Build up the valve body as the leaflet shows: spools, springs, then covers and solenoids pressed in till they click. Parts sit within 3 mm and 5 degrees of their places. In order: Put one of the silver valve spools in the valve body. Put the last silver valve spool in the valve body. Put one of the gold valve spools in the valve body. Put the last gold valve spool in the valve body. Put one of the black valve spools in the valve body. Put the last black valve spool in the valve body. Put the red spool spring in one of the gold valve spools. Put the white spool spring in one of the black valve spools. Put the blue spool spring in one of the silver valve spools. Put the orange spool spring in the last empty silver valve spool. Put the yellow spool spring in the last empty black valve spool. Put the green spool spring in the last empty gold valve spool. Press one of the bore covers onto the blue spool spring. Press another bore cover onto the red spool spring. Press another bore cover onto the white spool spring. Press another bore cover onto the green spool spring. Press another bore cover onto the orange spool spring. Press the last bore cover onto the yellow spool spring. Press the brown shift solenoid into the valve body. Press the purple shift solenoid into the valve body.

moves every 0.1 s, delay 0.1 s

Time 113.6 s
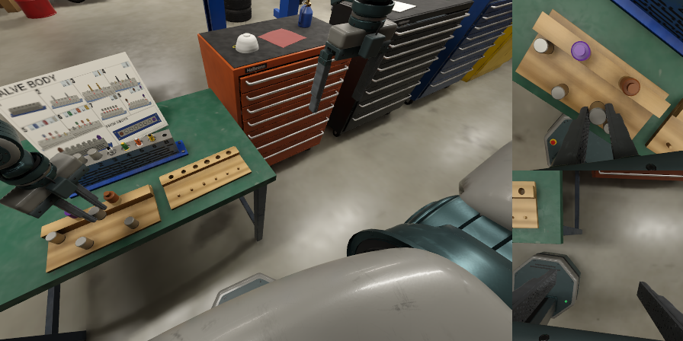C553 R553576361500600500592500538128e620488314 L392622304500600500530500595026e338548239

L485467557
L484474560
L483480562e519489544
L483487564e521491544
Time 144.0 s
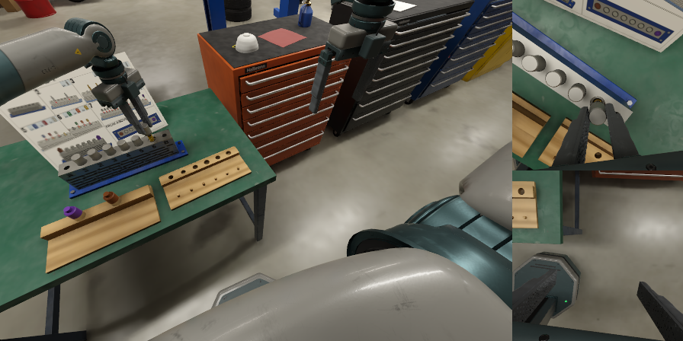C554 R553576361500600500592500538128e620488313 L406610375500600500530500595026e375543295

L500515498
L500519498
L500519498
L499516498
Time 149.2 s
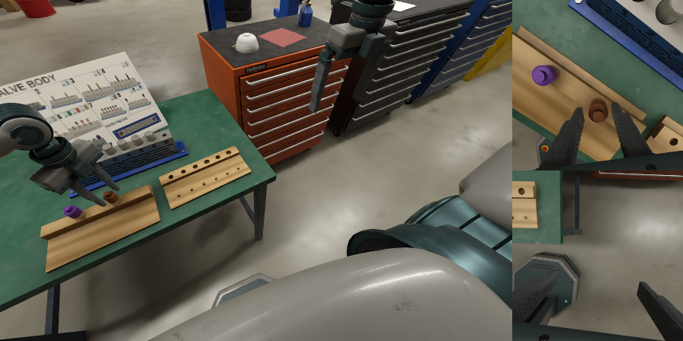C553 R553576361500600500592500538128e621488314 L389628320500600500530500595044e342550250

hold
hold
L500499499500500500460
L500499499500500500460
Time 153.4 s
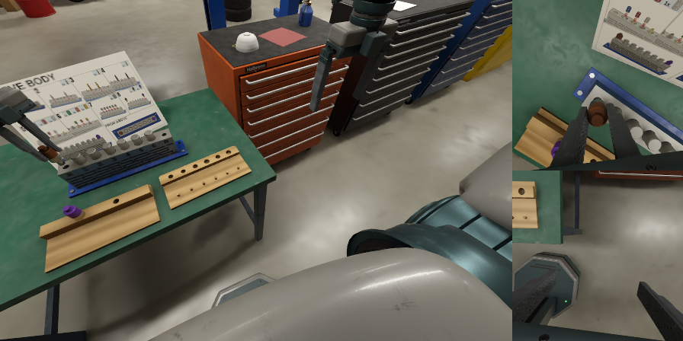C553 R553576361500600500592500538128e621488313 L349607343500600500530500595029e346541258

L501512499
L500514499
L500515499
L500517499
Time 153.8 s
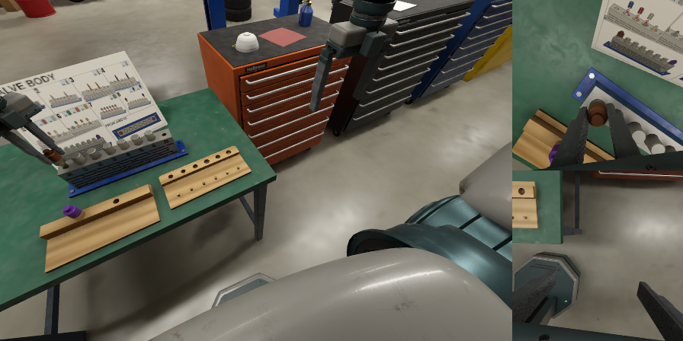C553 R553576361500600500592500538128e621488313 L349611343500600499530501595029e346543258

L500516499
L500514499
L500513499
L500514499
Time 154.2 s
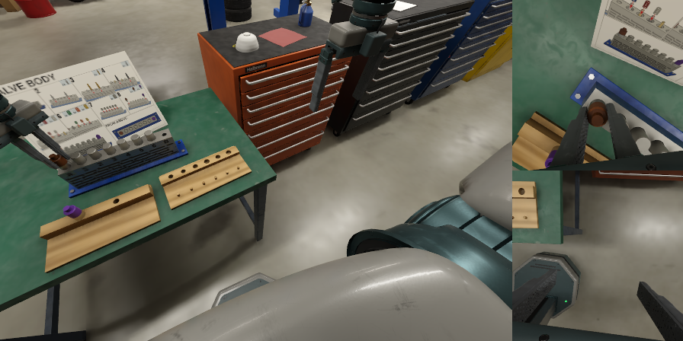C553 R553576361500600500592500538128e621488314 L349616344500600500530500595029e346545259

L500515499
hold
hold
L500509499
L500505499
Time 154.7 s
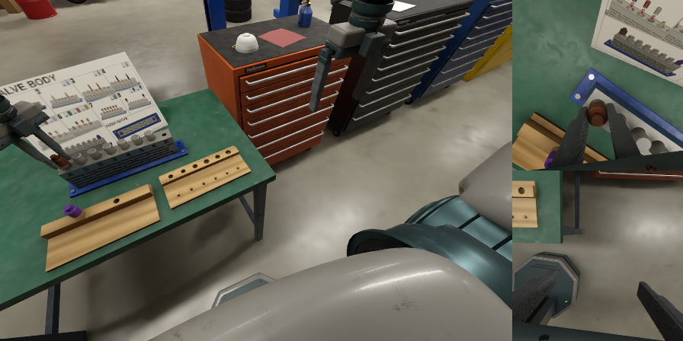C553 R552576362500600500592500538128e619488315 L348616344500600500530500595029e345546260

L500500499
L500496499
hold
L500495500
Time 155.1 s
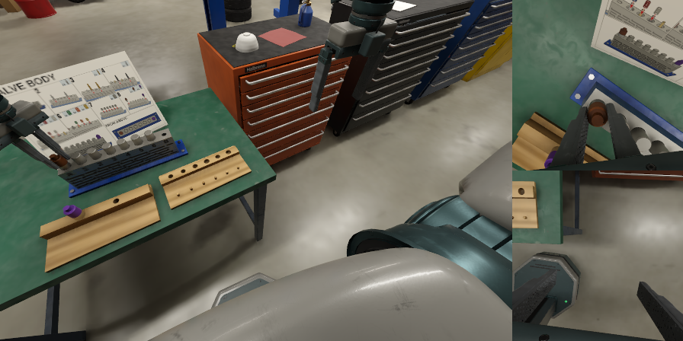C553 R552576362500600500592500538128e620488314 L349616344500600500530500595029e346546258

hold
hold
hold
L501496500500500500515
hold
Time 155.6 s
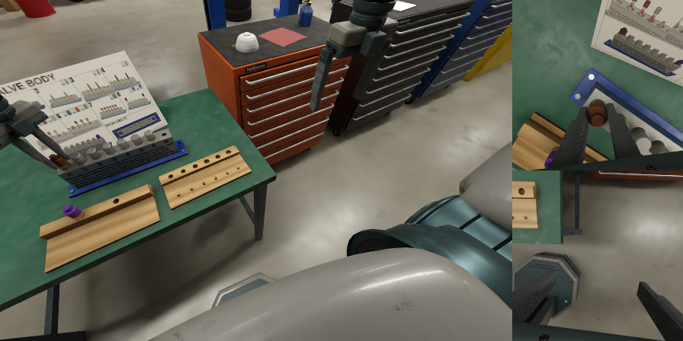C553 R553575361500600500592500538128e621488313 L349616343500600500530500595029e346545258

hold
hold
hold
hold
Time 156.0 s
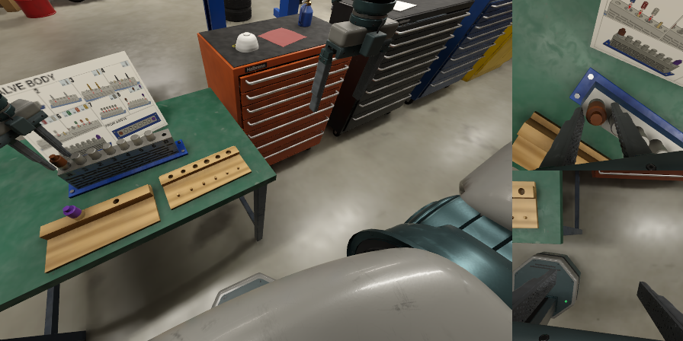C553 R553576361500600500592500538128e621488313 L349615344500600500530500595044e346545258

hold
L500488499
L501476497
L505463490
L511461479
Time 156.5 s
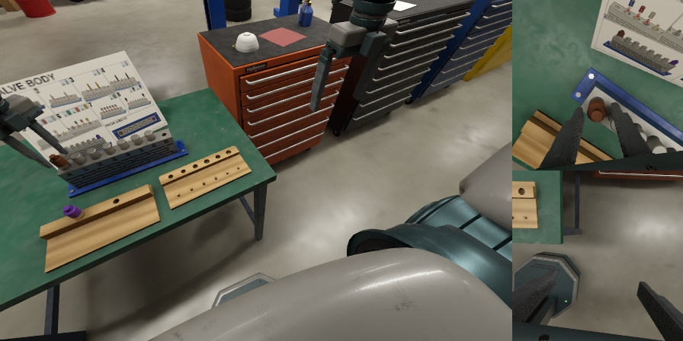C553 R553576361500600500592500538128e621488313 L349610343500600500530500595044e346544258

L519478465e489489472
L525501454e486500465
L528521448e485509460
L528530447e487512461
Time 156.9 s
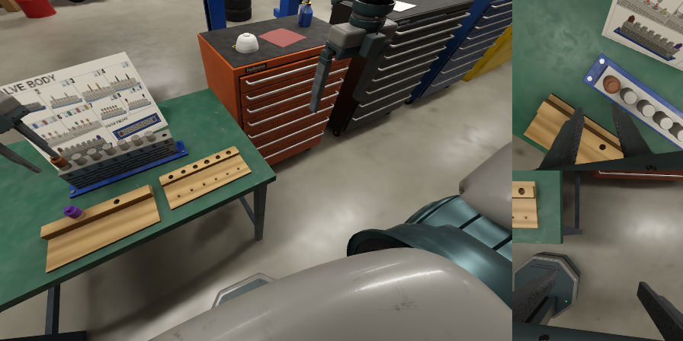C553 R553576361500600500592500538128e621488314 L355605331499600501530500595044e342540249

L527531449
L526528453
L522520461
L517513471
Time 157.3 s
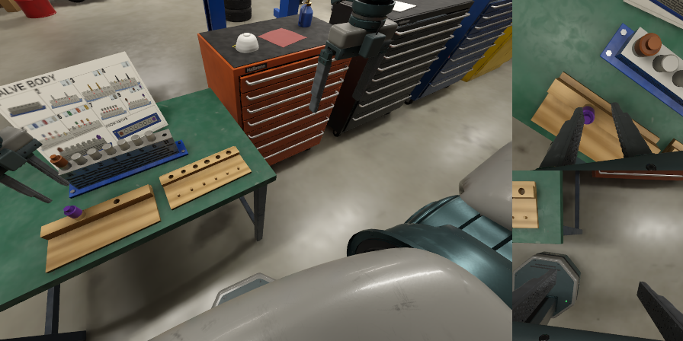C553 R553576361500600500592500538128e621488314 L365615314499600501530500595044e338544235

L509505483
hold
L502500497
hold
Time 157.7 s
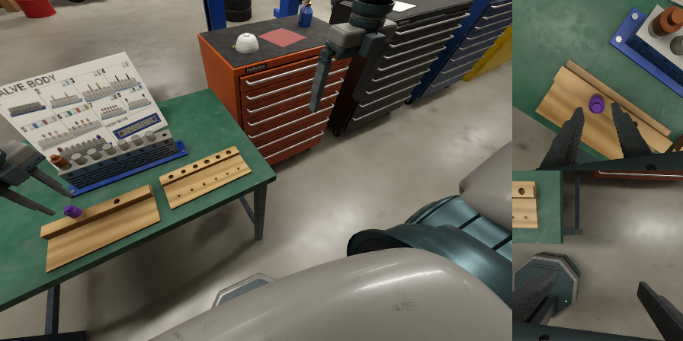C553 R553576361500600500592500538128e621488314 L368617309500600500530500595044e337546230

hold
L500508498
L500517497
L500525497
L501527498
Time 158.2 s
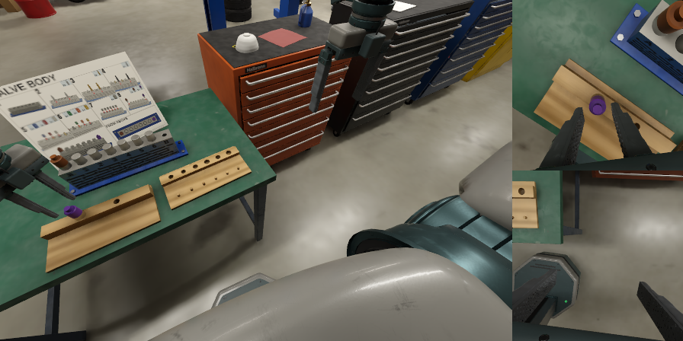C553 R553576361500600500592500538128e620488314 L368621308500600500530500595044e337547230

L500525499
L501522500
L500514499
L501506499
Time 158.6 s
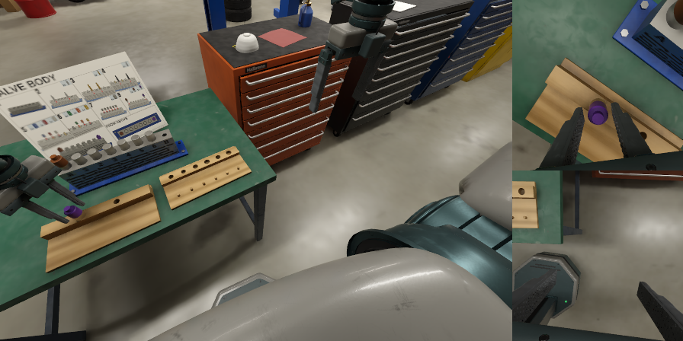C553 R553576361500600500592500538128e621488314 L368630308500600500530500595044e337551230

hold
L501499499500500500460
L500499499500500500460
L500499499500500500471
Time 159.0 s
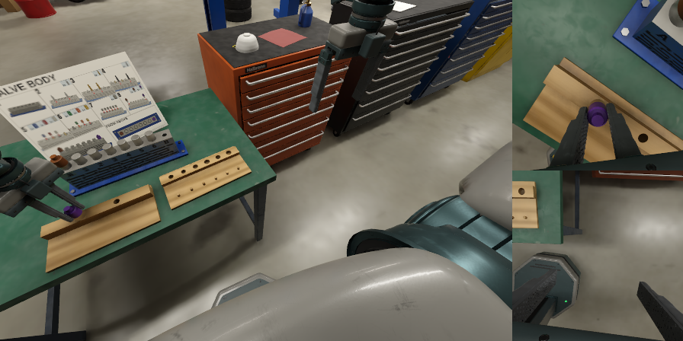C553 R553576361500600500592500538128e621488314 L368631308500600500530500595029e337552230

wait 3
L500489499
Re498500503 L501477499e500489500
L501460501e500481500
L503447502
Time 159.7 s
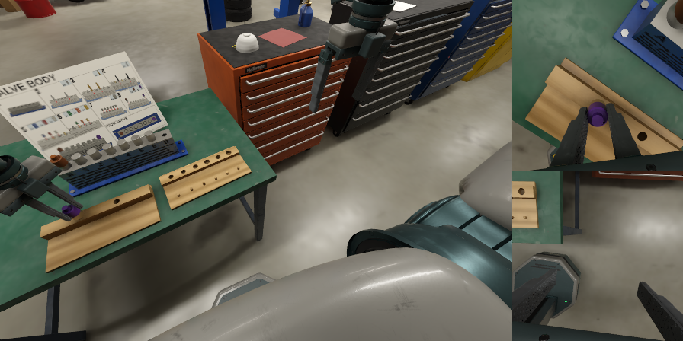C553 R553576361500600500592500538128e621488314 L368628308500600500530500595029e337551230

L507440507
L513439513
L521445521
L529452529
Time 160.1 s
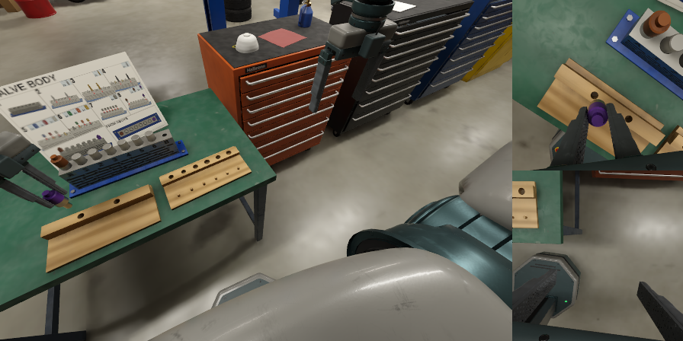C553 R553576361500600500592500538128e621488314 L369612310500600500530500595029e337543232

L535462535
L539470539e519481552
L542480542e522483553
L544487544e525487554
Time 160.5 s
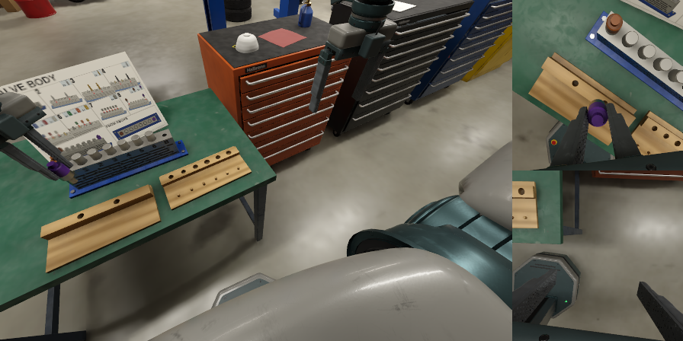C553 R553576361500600500592500538128e621488314 L381595322500600499530501595029e342536247

L544494545e528491554
L543498546
L542503547
L541506548
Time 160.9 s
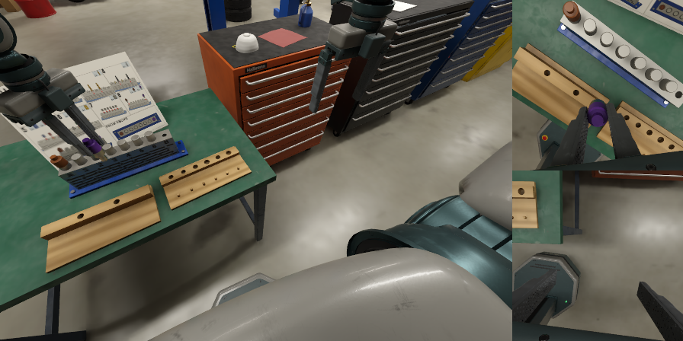C553 R553576361500600500592500538128e621488314 L396592338500600499530501595029e352532266

L538510549
L535513550
L530517551
L525519552
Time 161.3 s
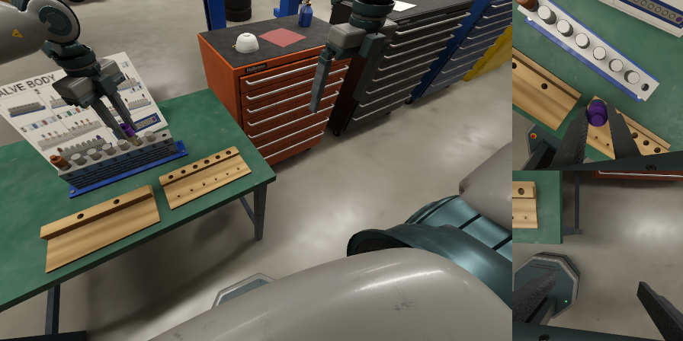C554 R553576361500600500592500538128e621488314 L410595356500600499530501595029e365533284

L516522550
L508522545
L500519535
L495515524
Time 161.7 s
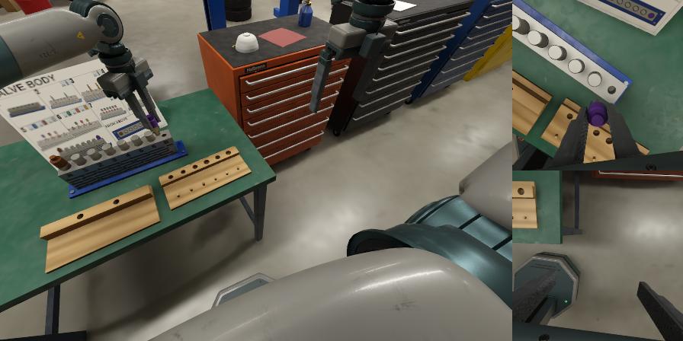C554 R553576361500600500592500538128e620488313 L417603373500600499530501595029e379538297

L494508512
L496503504
hold
hold
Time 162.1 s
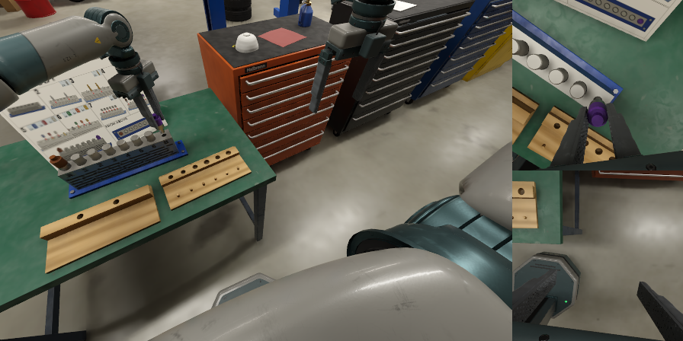C554 R553576361500600500592500538128e621488313 L416607380500600500530500595029e384540301

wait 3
L499499498
hold
hold
L499498498
hold
hold
L499503498
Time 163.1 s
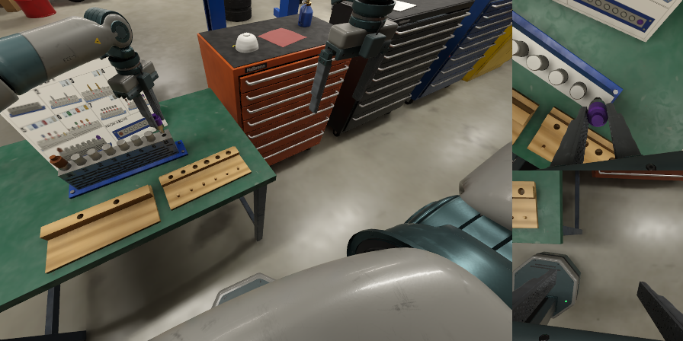C554 R553576361500600500592500538128e621488313 L416607380500600500530500595029e384540301

L500508498
L500513498
L500514498
L499515498
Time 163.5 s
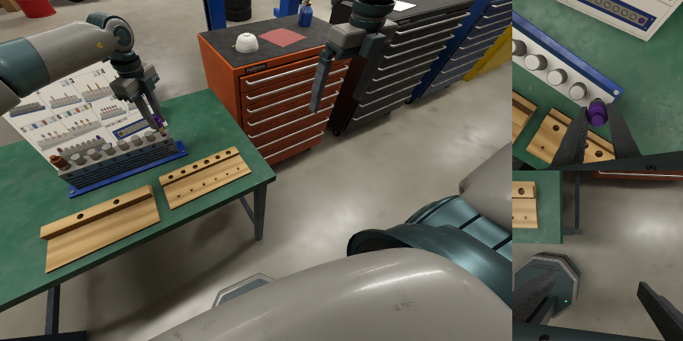C554 R553576361500600500592500538128e621488313 L416609380500600500530500595029e383542301

L499515499
L499515499
L499514498
L500513498
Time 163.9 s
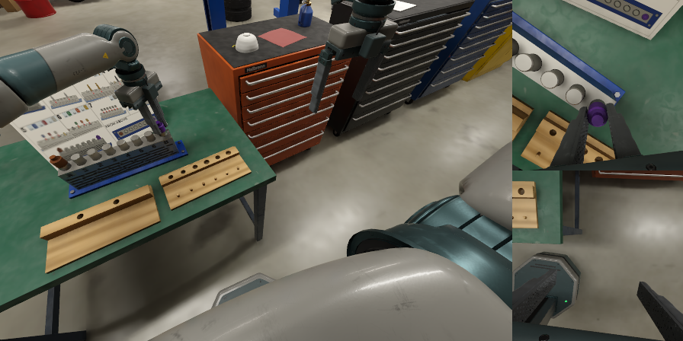C554 R553576361500600500592500538128e621488313 L416616380500600500530500595029e383545301

L499514498
L499515498
hold
hold
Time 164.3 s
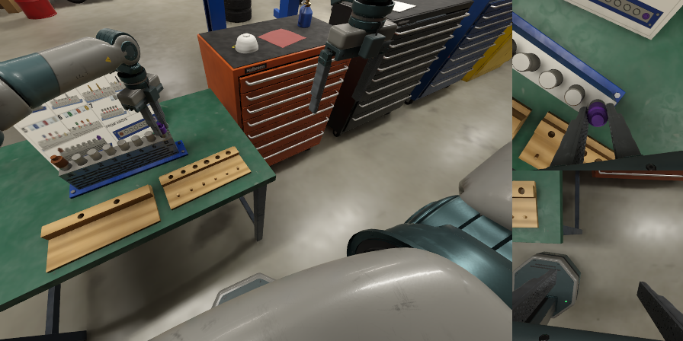C553 R552576361500600500592500538128e620488314 L415617381500600500530500595029e383546302

L499509498
L499504498
L499500498
L499496498
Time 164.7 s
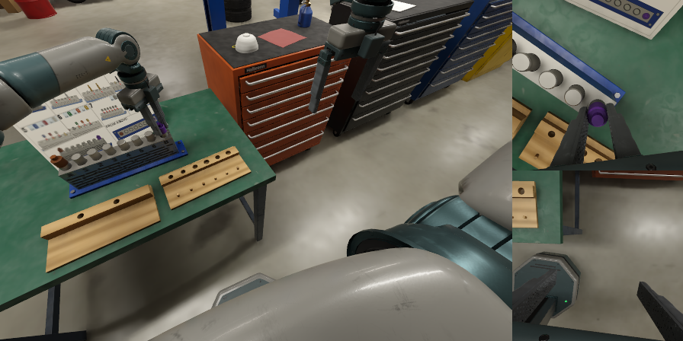C553 R552576361500600500592500538128e620488314 L416616381500600500530500595029e383546302

L499495498
hold
hold
L499495498500500500515
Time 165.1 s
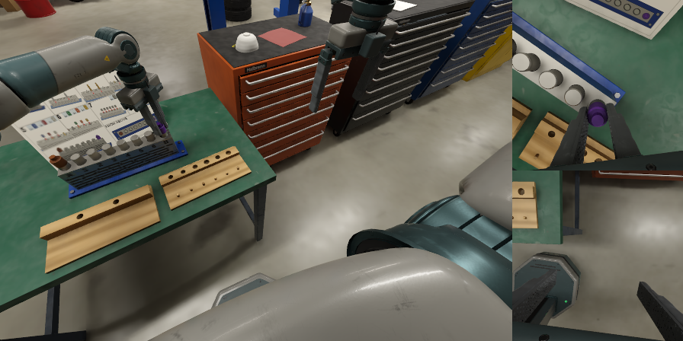C554 R552576361500600500592500538128e620488313 L416616380500600500530500595029e383545301

hold
hold
hold
hold
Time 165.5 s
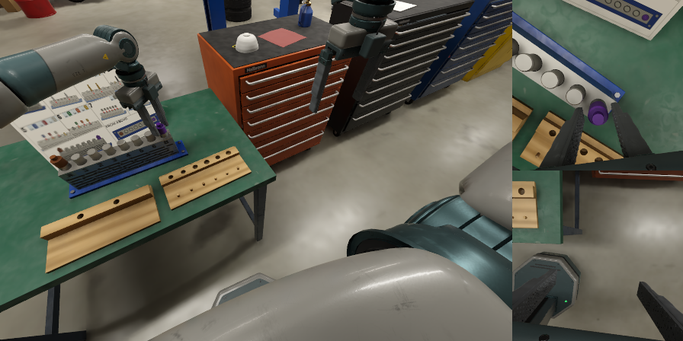C553 R553576361500600500592500538128e621488313 L416615380500600500530500596044e383545301

hold
hold
hold
L500488498
L501475497
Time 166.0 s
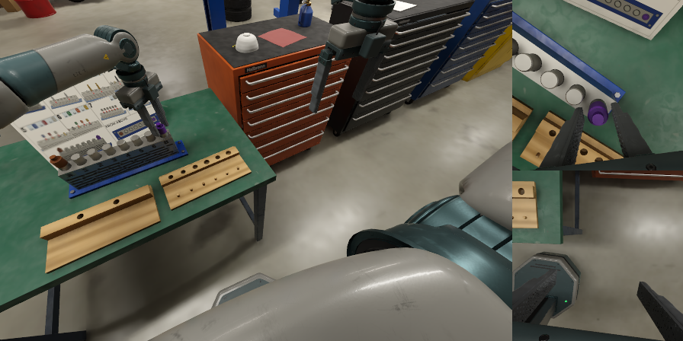C554 R553576361500600500592500538128e621488313 L416615380500600500530500595044e383545301

L506462487
L513456474500500499536e490474491
L520459460e484474486
L526465451e482477483
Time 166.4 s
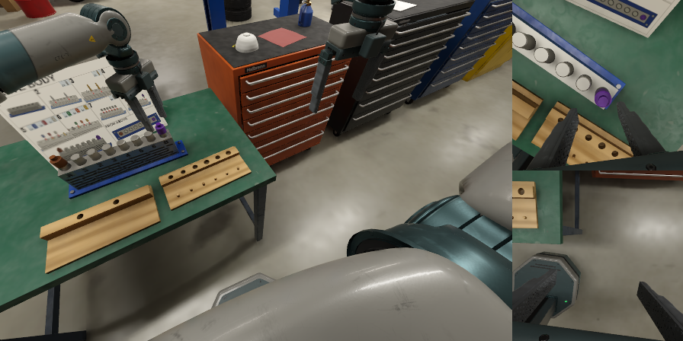C554 R553576361500600500592500538128e621488313 L418605376500600500530500595061e381539299

L528474447
L527481448
L522488457
L517493468
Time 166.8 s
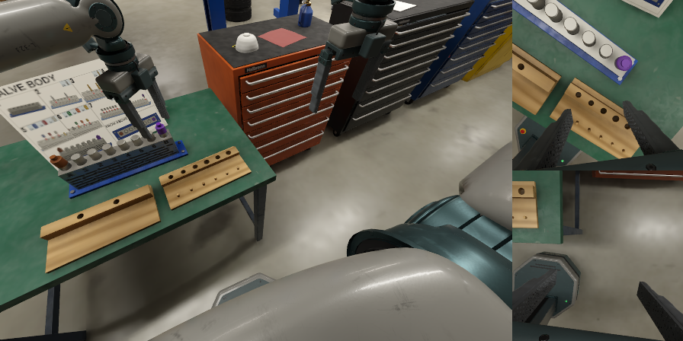C553 R553576361500600500592500538128e621488314 L428594358500600501530499595080e374531292

L510497481
hold
hold
hold
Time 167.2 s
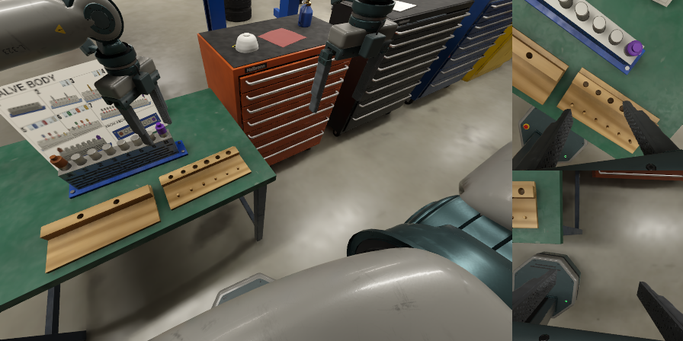C553 R553576361500600500592500538128e620488314 L431593352500600500530500596080e372530290

L500499498
hold
hold
hold
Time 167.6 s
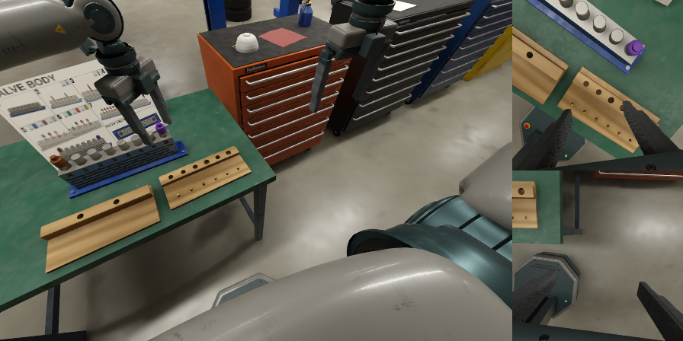C554 R553576361500600500592500538128e620488314 L431593352500600500530500596080e372530290

hold
hold
hold
hold
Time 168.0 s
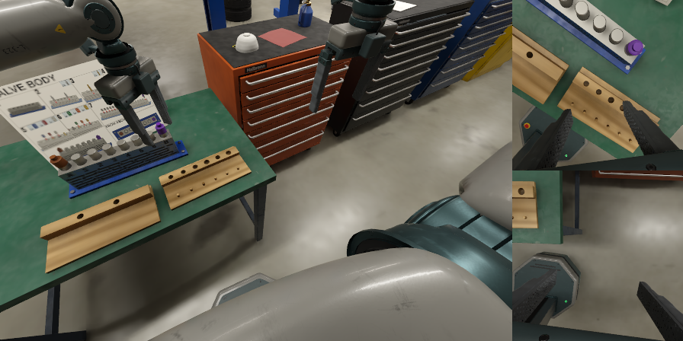C554 R553576361500600500592500538128e620488314 L431593352500600500530500595080e372530290

done
